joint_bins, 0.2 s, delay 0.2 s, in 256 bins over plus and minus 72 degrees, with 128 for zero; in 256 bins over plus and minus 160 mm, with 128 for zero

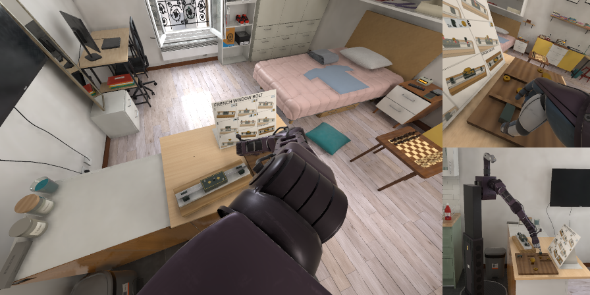R joints 12 59 -58 67 22 -64 169, 300 -545 72, 31 -21 -93, -56 -83 0, 34, tips 13 8 105, 12 71 105, 5 37 63, -8 34 56, -18 33 50. Torso joints 920. Base. Head -48 55. Camera 98 -57 810, 38 -42 -82, -74 -67 0

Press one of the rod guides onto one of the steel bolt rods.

129 124 128 121 127 132 126 107 128 128 128 128 128 128 128 128 128 128 128 128 128 128 128 128 128 128 128 128 128
